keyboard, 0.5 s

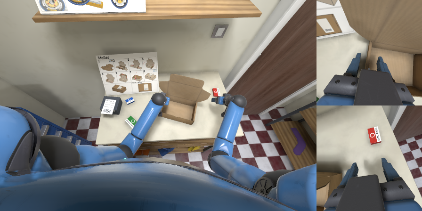R 429 727 455, 5 83 56, 99 0 -10, 72. L 44 730 463, 17 83 53, 95 0 -30, 50. Base. Head 8 60. Camera 825, 1 87 49, 100 -1 0

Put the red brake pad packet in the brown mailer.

R> d35 f19 w68 q1 L> r15
